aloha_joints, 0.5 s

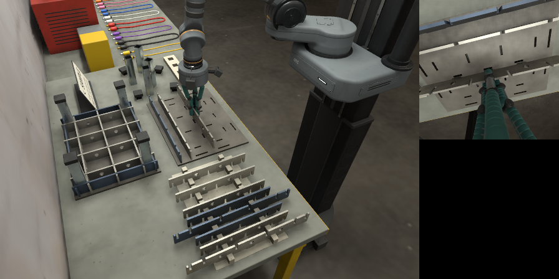R joints 36 -23 47 127 -1 7 -46, 475 -161 54, 1 0 -100, 49 -87 0, 11. Torso joints 878. Base. Camera 806 684 783, -30 -65 -70, -91 42 0
[0.635, -0.403, 0.812, 2.215, -0.011, 0.127, -0.799, 0.09, 0.878, 0.000, 0.000, 0.000]

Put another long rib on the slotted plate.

[0.636, -0.405, 0.847, 2.191, 0.006, 0.123, -0.822, 0.00, 0.878, 0.000, 0.000, 0.000]
